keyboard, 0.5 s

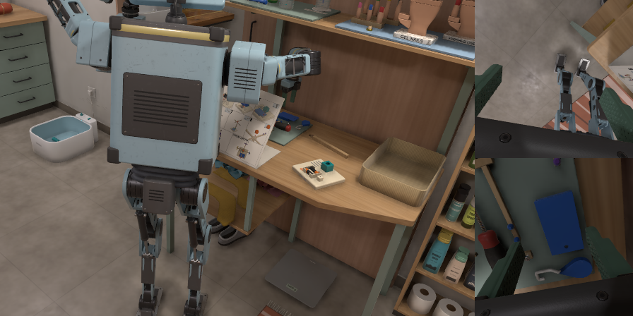R 314 800 1836, 0 100 0, 63 1 78, 69. L -397 542 1710, 0 100 0, 99 0 -10, 110. Base. Camera 900, 4 53 85, 100 -8 0

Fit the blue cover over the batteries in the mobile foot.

R> f2 w5 q2
